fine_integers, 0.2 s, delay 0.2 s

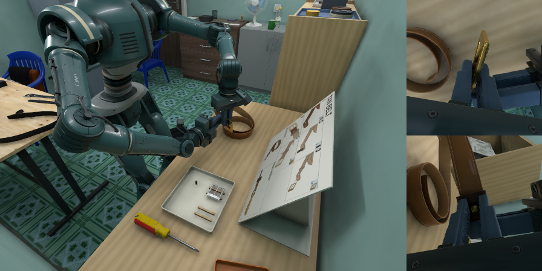R 456 -28 121, 28 96 -1, 0 1 100, 14. L 487 -34 120, 0 2 -100, -68 -74 -1, 8. Base. Camera 650 -655 568, -30 72 -63, 92 38 -1
45608,-2791,12080,2944,20802,20634,1423,48701,-3361,11965,-29107,11367,131,831,0,0,0

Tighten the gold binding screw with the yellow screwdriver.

44820,-3757,12082,2933,20797,20644,1924,48692,-3354,12002,-29096,11353,150,24,1,4,0
